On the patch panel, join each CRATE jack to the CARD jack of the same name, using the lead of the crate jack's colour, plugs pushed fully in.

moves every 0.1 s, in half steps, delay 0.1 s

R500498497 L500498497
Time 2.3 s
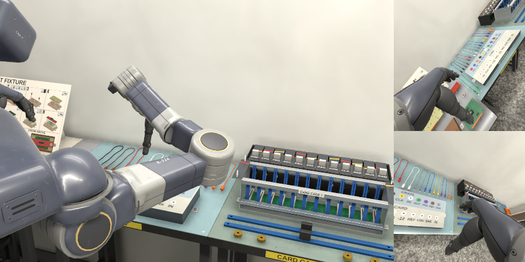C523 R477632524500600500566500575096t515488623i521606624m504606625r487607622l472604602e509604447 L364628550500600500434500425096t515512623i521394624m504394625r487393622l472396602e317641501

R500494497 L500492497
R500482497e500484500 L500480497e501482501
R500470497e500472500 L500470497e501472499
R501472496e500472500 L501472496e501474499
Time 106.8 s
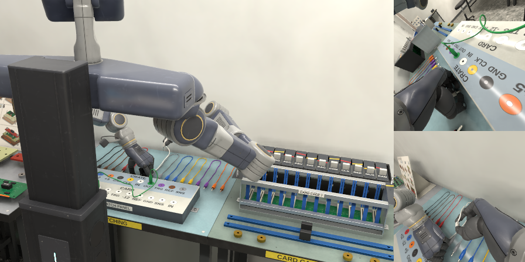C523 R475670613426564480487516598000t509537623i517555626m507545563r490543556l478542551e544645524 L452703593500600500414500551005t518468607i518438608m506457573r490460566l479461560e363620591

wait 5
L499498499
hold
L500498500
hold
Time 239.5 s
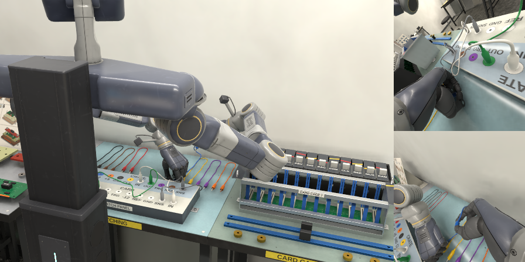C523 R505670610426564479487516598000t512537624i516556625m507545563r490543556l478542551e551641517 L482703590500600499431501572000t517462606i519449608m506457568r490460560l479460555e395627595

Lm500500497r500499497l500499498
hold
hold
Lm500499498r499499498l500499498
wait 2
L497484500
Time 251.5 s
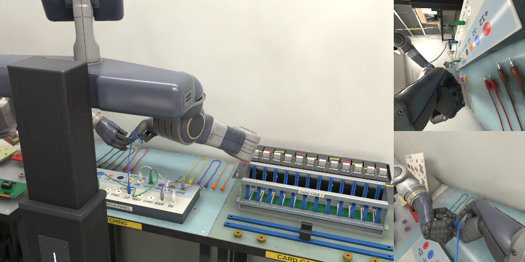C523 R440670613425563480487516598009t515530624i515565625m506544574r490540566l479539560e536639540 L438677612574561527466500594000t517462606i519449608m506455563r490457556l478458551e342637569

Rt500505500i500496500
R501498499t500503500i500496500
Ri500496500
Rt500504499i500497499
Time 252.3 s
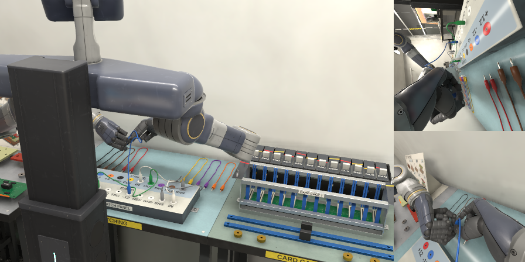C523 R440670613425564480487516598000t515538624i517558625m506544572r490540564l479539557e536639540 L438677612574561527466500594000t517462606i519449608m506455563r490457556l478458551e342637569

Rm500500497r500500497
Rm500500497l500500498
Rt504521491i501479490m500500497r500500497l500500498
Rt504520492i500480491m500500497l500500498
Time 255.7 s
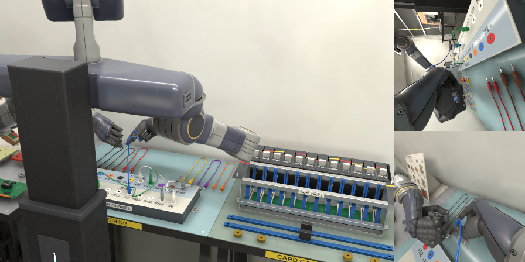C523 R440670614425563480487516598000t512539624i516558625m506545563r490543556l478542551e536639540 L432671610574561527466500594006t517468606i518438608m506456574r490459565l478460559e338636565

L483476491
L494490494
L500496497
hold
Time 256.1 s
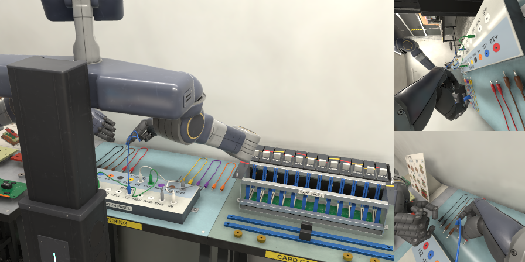C523 R440670614425563480487515598000t512539624i516558625m506545563r490543556l478542551e536639540 L428666608574561527466500594006t517468606i518438608m506456574r490460566l478460559e335633562

hold
hold
L496500501499496504500
L489500503494490511500
L482500504490484518500
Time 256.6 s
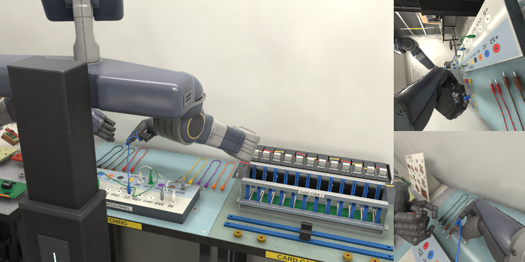C523 R440670614425563480487516598000t512539624i516558625m506545563r490543556l478542551e536639540 L427666609573562528465500594006t517468606i518438608m506456574r490460566l478460559e335633562

L476500507489480523500
L472502508486478525500e486462506
R499496496 L472504508486476525500e489458508
R494484489501498496500 L472504508484476524500
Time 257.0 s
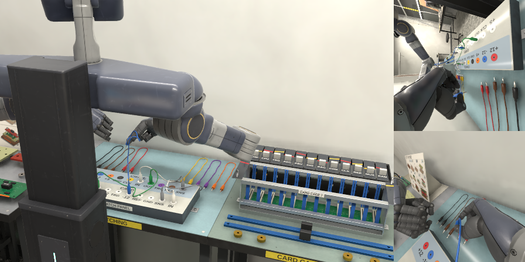C523 R440670613425563480487516598000t512539624i516558625m506545563r490543556l478542551e536639540 L420667611555578531449502586006t517468606i518438608m506456574r490460566l478460559e332626563

R486470480503498492500 L470506510484476524500
R472454466507496484500 L469508508482474524500
R461446452510494479500 L467510510482474524500
R451458439511492475500e489446540 L467514510482474521500e500470511
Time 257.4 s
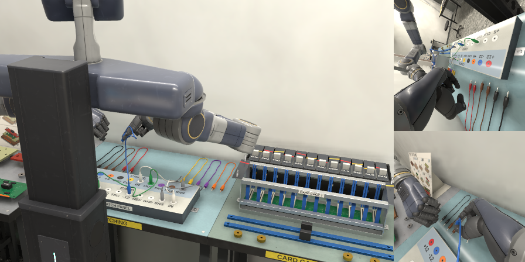C523 R435663608432570480485513598000t512539624i516558625m506545563r490543556l478542551e537634543 L413669613534590528434502575006t517468606i518438608m506456574r490460566l478460559e330619564

R444478432511492472500e473450544 L469516511482474518500e501474513
R441490429513492470500e459458547 L467518513480474517500e503482508
R442498430513492470500e448464546 L466522511480472517500e504488510
R452520440510494476500e446482537 L465524510480472514500e504492507
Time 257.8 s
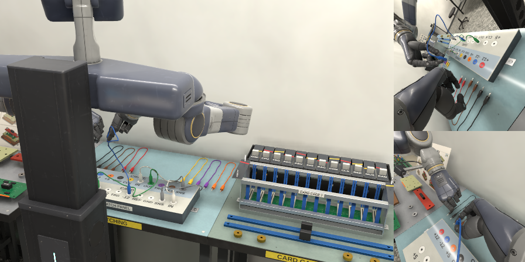C523 R424659594450585484482508598000t512539624i516558625m506545563r490543556l478542551e531623552 L404674616516597519420501560006t517468606i518438608m506456574r490460566l478460559e330613566

R465540456507496482500e453502524 L463528511480472514500
R483558474e475522506 L465530513480470511500
R496566490e493534493 L466530511482472510500
R503564497e497534489 L475524508487478507500
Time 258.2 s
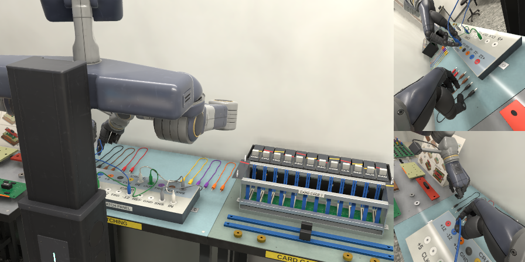C523 R418667587460591487480506598000t512539624i516558625m506545563r490543556l478542551e522623557 L397680618505600508410501543006t517468606i518438608m506456574r490460566l478460559e331612567

R503554497 L483516506491486506500
R501540499 L490506501496492504500
R501526499
R503512497
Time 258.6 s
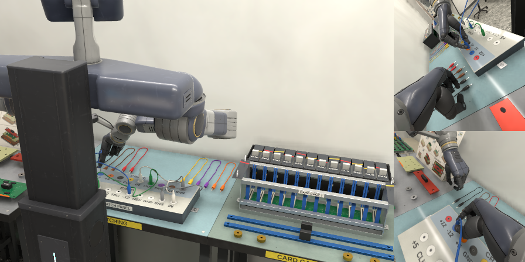C523 R418680587460591487480506598000t512539624i516558625m506545563r490543556l478542551e522629555 L392684620500600500405500531006t517468606i518438608m506456574r490460566l478460559e331613568

hold
R500500497
hold
hold
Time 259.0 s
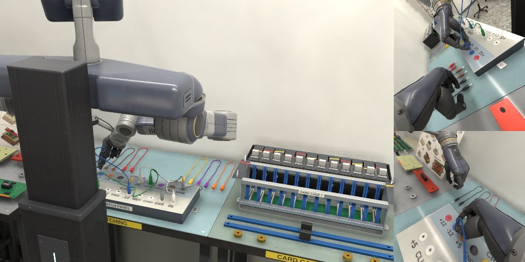C523 R418681587460591487480506598000t512539624i516558625m506545563r490543556l478542551e522630554 L392684620500600500405500531006t517468606i518438608m506456574r490460566l478460559e331613568

hold
hold
hold
L503498497
hold
L503498497
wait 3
R501500499
R500502500
R500506500
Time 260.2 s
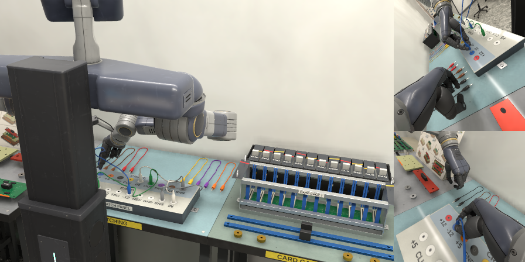C523 R418681587460591487480506598000t512539624i516558625m506545563r490543556l478542551e522631554 L392684620500600500405500532006t517468606i518438608m506456574r490460566l478460559e331613568

R501508499
R501508499
R501508499
R501506496
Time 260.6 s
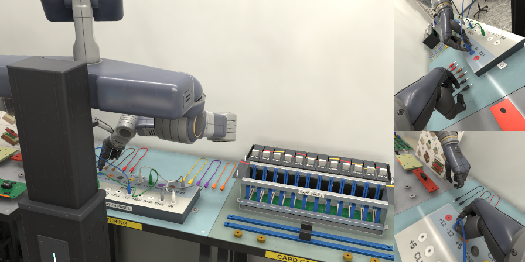C523 R418683587460591487480506598000t512539624i516558625m506545563r490543556l478542551e522631554 L392684620500600500405500531006t517468606i518438608m506456574r490460566l478460559e331613568

R501506496
hold
R501504499
hold
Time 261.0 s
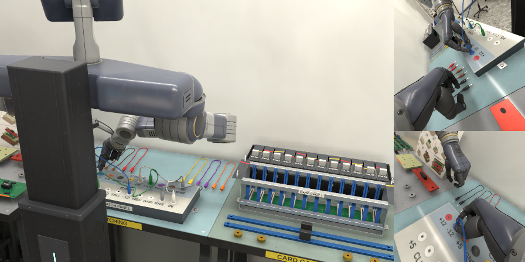C523 R418684587460590487480505598000t512539624i516558625m506545563r490543556l478542551e522632554 L392684620500600500405500532006t517468606i518438608m506456574r490460566l478460559e331613568

hold
R501508496t507532484i507468483
R501514496t507535482i507466481
R501516499t507535481i507465480
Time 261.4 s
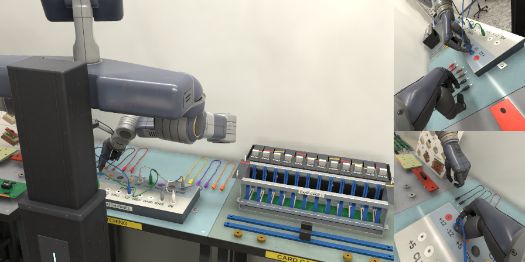C523 R418684587460591487480506598000t512539624i516558625m506545563r490543556l478542551e521632554 L392684620500600500405500532006t517468606i518438608m506456574r490460566l478460559e331613568

R501516499e496500501
R503520497
R503522497
R501522499
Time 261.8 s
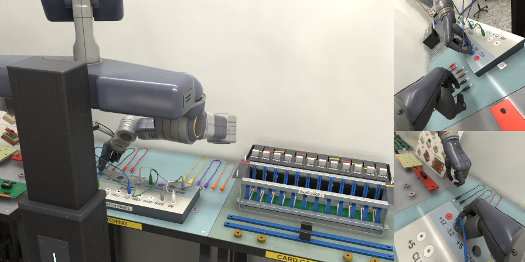C523 R418686587459590487480505598000t512539624i517558625m506545563r490543556l478542551e521633554 L392683620500600500405500532006t517468606i518438608m506456574r490460566l478460559e331613568

R500518497
hold
R501520499
hold
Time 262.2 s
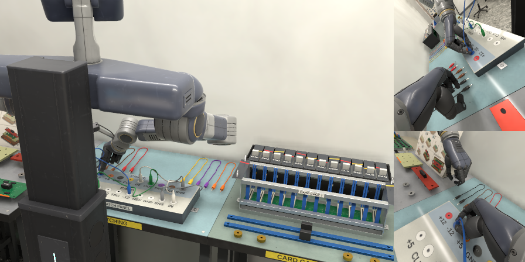C523 R418687587459590487480505598000t512539623i517557625m506545563r490543556l478542551e521633553 L392683620500600500405500532006t517468606i518438608m506456574r490460566l478460559e331613568

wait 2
R501508499500500497500i506466481
R501500499501500499500t506525488i504475487m500500502r500499502l500499501
R501500499t504505497i500493496m500499504r500496504l501498505
Rt503491500i498507500m500499509r500498508
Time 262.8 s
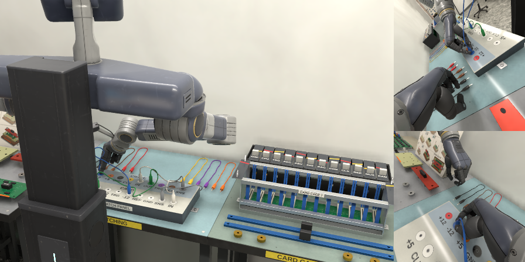C523 R418687587459591487480505598000t512539624i517557625m506545563r490543557l478541551e521634553 L392684620500600500405500531006t517468606i518438608m506456574r490460566l478460559e331613568

Rt503489501i498509501m500499506r500499507l501499507
Rt504489501i499510501r500500505
Rt501494501i499505501m500500502l500499502
Rt500499500i500501500m500500502r500500501l500500501
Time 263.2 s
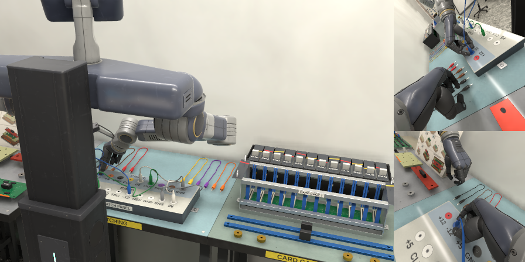C523 R418687587459591488480504598011t515528624i515565625m507544570r490540565l479539559e522634553 L392684620500600500405500531006t517468606i518438608m506456574r490460566l478460559e331613568

R500498497r500500501
R500496497m500500502 L506498497
R504482499t500501500m500500502 L518500496500498500500
R511464500 L538500493500496500500
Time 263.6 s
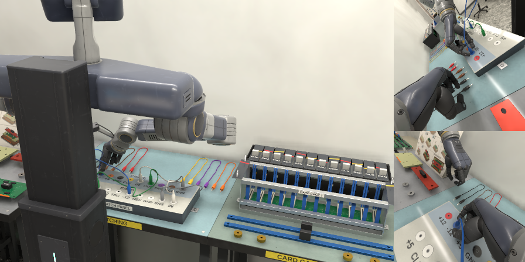C523 R418686587459591488480505598013t515527624i515566625m507543573r490540566l479539559e522634553 L393684620500600500405500531006t517468606i518438608m506456574r490460566l478460559e331613568

R524444502e524462504 L564500490500494500500e514502520
R537428503e537450503 L583502490501492499500e521502527
R552424504e548448495 L593506489501490499500e530504533
R568428506500500497500e557448483 L598508488500490500500e534506537
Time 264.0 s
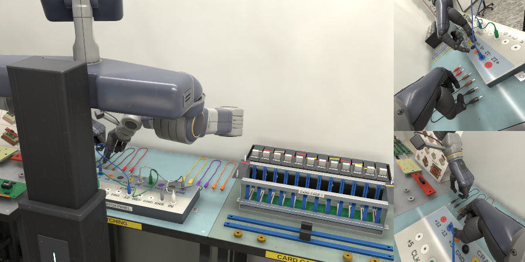C523 R424673588459591488480504598012t515528624i515566625m507543574r490540566l479539560e527627554 L408684618500600500404500526006t517468606i518438608m506456574r490460566l478460559e334613572

R583448505503500492500e562454472 L598510488500490500500e541508538
R593470503504500487500e565462461 L595516488500490500500e545510540
R599486500506500486500e565466452 L591520489501490499500e547510538
R602494500506500486500e562470446 L585518489501490499500e549510536
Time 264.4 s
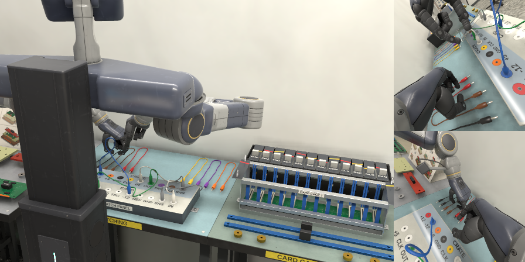C523 R443664590466593490481503598012t515528624i515566625m507543574r490540566l479539560e540617547 L429688616500600500402500519006t517468606i518438608m506456574r490460566l478460559e343615580

R602494500506502486500e558472442 L565514492e542506528
R599494500506502486500e553470439 L542510494501496499500
R596496500504500484500 L521504496
R589496502504500484500
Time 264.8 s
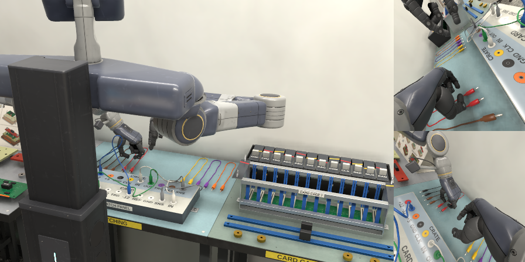C523 R465663590476597495482501598012t515528624i515566625m507543574r490540566l479539560e553610535 L441691615500600500401500514006t517468606i518438608m506456574r490460566l478460559e351616586

R571496500504500490500 L500498497500500500500
R547496499503500494500 L499498499
R524498499501502496500e507486487
Re499492501
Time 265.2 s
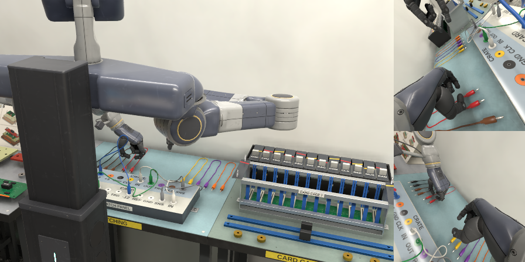C523 R479662591482598497482500598012t515528624i515566625m507543574r490540566l479539560e559607524 L442691615500600500401500514006t517468606i518438608m506456574r490460566l478460559e352616586

hold
hold
hold
hold
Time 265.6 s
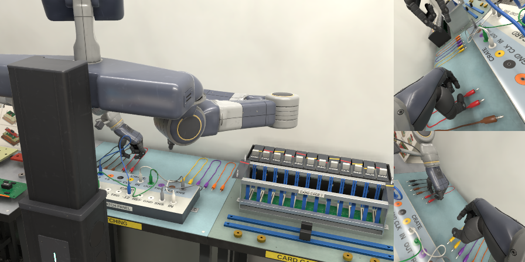C523 R479662591483599497483500599012t515528624i515566625m507543574r490540566l479539560e560606523 L442691615500600500401500514006t517468606i518438608m506456574r490460566l478460559e352616586

hold
hold
L499500499
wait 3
L497506486500500503500
L496516473501502504500
L493528465503504506500
